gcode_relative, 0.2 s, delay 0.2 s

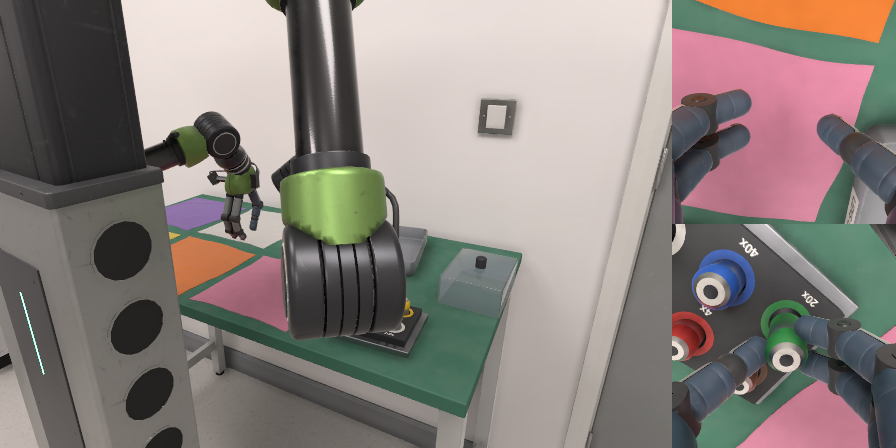R 254 -151 70, 0 0 -100, -80 60 0, 14, tips 0 -17 145, 12 15 147, -12 15 146. L 320 159 111, 0 0 -100, 98 17 0, 39, tips 0 29 145, 12 -27 146, -12 -28 146. Base. Camera -339 -539 469, 78 53 -35, 56 -83 0

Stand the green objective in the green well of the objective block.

T1 G91 G1 X0.2 Y-0.2 Z-3.7 A0.0 B0.0 C0.0 S0.3
T2 G91 G1 X0.0 Y0.0 Z0.0 A0.0 B0.0 C0.0 S39.8
